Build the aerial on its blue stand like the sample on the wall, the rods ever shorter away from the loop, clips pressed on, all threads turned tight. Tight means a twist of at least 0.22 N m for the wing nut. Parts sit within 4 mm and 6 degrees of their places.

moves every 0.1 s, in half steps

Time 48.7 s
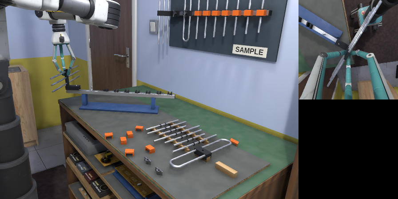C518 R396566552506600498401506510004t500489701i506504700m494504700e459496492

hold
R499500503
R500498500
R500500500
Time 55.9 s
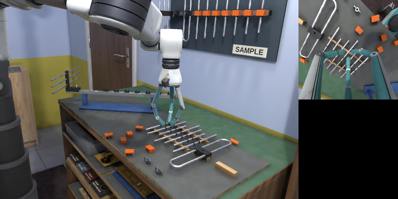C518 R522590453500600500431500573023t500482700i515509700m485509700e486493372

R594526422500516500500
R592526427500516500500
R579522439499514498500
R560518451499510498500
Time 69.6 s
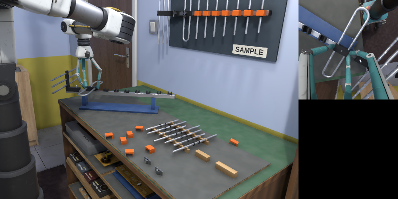C518 R422582549500600499400500509035t500443699i506504700m493504700e473508474

R497514499
R497516499
R498516501
hold
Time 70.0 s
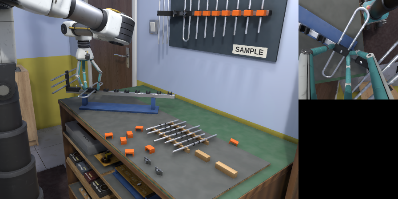C518 R422584549500600499400500509035t500442699i506504700m494503700e473509474

R497506499
Rt500511500i500499499
Rt500517499i500499498
Rt500518499
Rt500503500i507503498m491505500
Rt500496501i508503499m492503499
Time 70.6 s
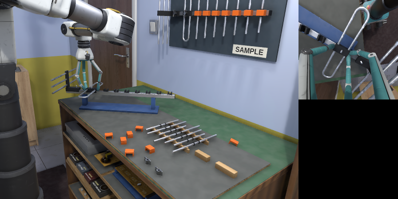C518 R422585549500600499400500510040t500442699i509507698m492506699e473509474

Rt500490501i510503500m492502499
Rt500487500i510503503m489503501
Rt500484499i501501502m494502502
Rt500488497i496499501m501500501
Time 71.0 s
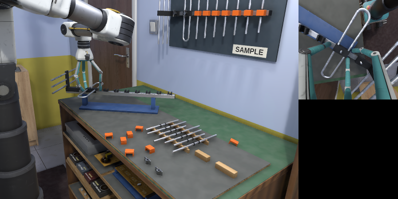C518 R422585549500600499400501509063t500429700i519510700m482508700e473509474

Rt500497498i493498500m506499501
Rt500507500
Rt500511502i499499500m502500500
Rm502500499
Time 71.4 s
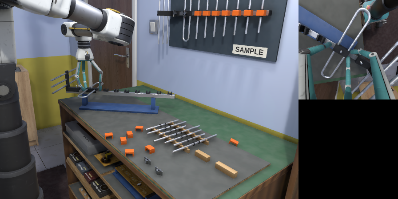C518 R422585549500600499400500510053t500432699i513508700m486507701e473509474

Rt500504501m503500498
Rt500504500m503499497
Rt500505500m503499498
Rt500506500
R497494499m503499501
R499472498t500501500m502499502
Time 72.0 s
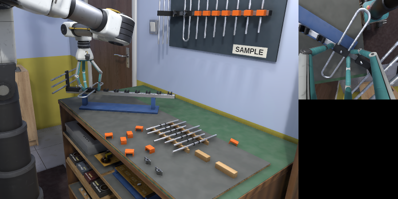C518 R422585549500600499400500510047t500439700i513507700m488507699e473509474

R509452490500502500500t500497500
R537450468500510500500t500496500m499501501e545470472
R557462449500514500500i500500499m498501499
R548480458
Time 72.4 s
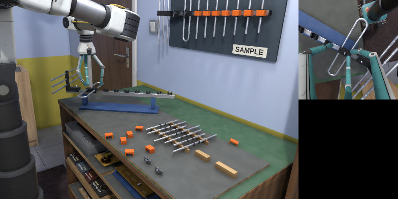C518 R427577545500600499401500514049t500436700i513507700m489507700e480505470

Rt500499500m498501499
hold
hold
R515504488500504500500
